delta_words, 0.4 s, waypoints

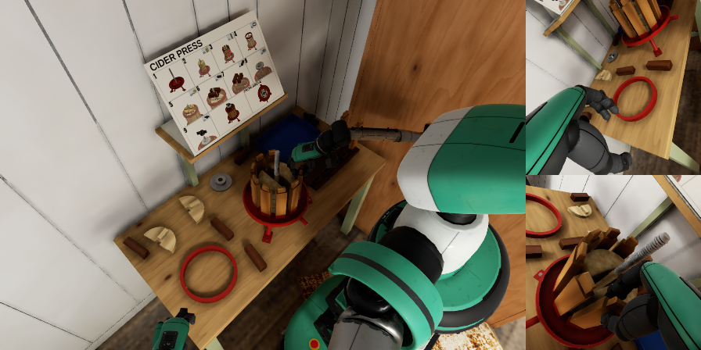R 119 905 689, -1 100 -2, -98 0 18, 13, tips 15 31 124, 23 58 126, 7 59 125, -10 43 55, -22 41 51. L -205 907 169, 0 99 12, -3 12 -99, 58, tips 15 -10 124, 24 -83 125, 6 -83 125, -10 -40 66, -21 -39 60. Base. Camera 1168, -1 80 60, 100 1 0

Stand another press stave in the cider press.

R down 10 tipaway 0 close 12t502517494i498490496m499492496r500500500l501499501 L right 0 open 1t500500500i500500500m500500500r500499499l500500500 B500500501
